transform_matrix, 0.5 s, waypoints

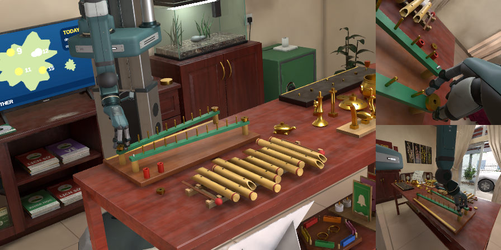R 440 241 868, 9 -10 -99, 75 66 0, 2, tips 0 33 124, 30 57 125, 7 44 72. Base. Camera 1891 1069 1551, -87 -34 -36, -33 94 -10
matrix: -0.657 0.748 0.090 0.440 0.742 0.663 -0.100 0.241 -0.135 0.001 -0.991 0.868; gripper: 0.002; thumb: 0.000 0.033 0.124; index: 0.030 0.057 0.125; middle: 0.007 0.044 0.072
base: 0.000 0.000 0.000

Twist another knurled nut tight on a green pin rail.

matrix: -0.656 0.749 0.091 0.440 0.742 0.662 -0.102 0.241 -0.137 0.001 -0.991 0.869; gripper: 0.000; thumb: 0.014 0.039 0.123; index: 0.021 0.052 0.123; middle: 0.007 0.045 0.074
